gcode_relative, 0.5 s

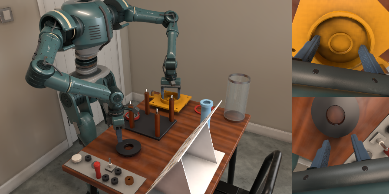R 384 -264 91, 0 0 -100, 71 -70 0, 44. L 389 231 54, 0 1 -100, -92 -38 0, 82. Base. Camera 1029 -1023 818, -48 74 -47, 85 53 -4

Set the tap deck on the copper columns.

T2 G91 G1 X0.1 Y-0.8 Z11.8 A0.1 B0.1 C0.0 S100.8
